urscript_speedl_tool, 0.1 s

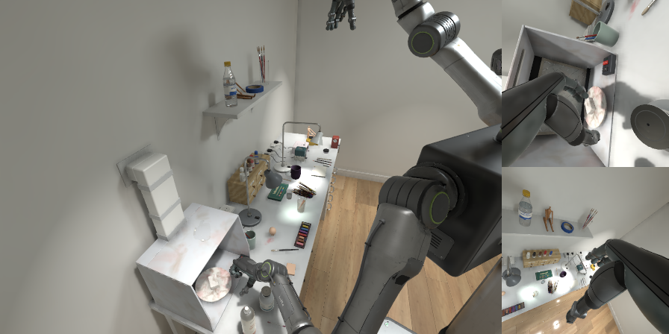R 350 35 1073, 0 100 0, -36 0 93, 114, tips 18 -13 147, 25 124 148, 5 125 149, -15 125 145, -33 123 122. L -108 932 585, -54 84 -13, 36 9 -93, 76, tips 18 -8 148, 28 -103 149, 8 -103 149, -11 -48 78, -25 -46 71. Camera 1053, -3 53 85, 100 6 0

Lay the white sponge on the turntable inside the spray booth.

speedl(in_tool([0.000, 0.000, 0.000, 0.00, 0.00, 0.00]), a=5) # right
rq_move(0) # right
set_thumb([0.000, 0.000, 0.000]) # right
set_index([0.000, 0.000, 0.000]) # right
set_middle([0.000, 0.000, 0.000]) # right
set_ring([0.000, 0.000, 0.000]) # right
set_little([0.000, 0.000, 0.000]) # right
speedl(in_tool([0.000, 0.000, 0.000, 0.00, 0.00, 0.00]), a=5) # left
rq_move(83) # left
set_thumb([0.000, 0.000, 0.000]) # left
set_index([0.000, 0.000, 0.000]) # left
set_middle([0.000, 0.000, 0.000]) # left
set_ring([0.000, 0.000, 0.000]) # left
set_little([0.000, 0.000, 0.000]) # left
